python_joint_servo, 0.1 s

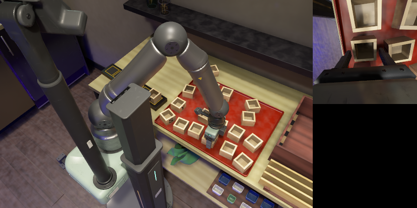R joints 131 37 -8 120 13 23 -155, -281 -293 815, 0 0 -100, 10 -99 0, 77. Torso joints 525. Base. Camera -509 296 1795, 44 -47 -76, -78 -62 -7
arm.servo_j([2.280, 0.652, -0.143, 2.095, 0.224, 0.407, -2.702])
arm.gripper.move(0.077)
torso.move(0.525)
base.move(0.000, 0.000, 0.000)

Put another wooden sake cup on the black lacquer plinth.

arm.servo_j([2.291, 0.659, -0.130, 2.095, 0.212, 0.398, -2.692])
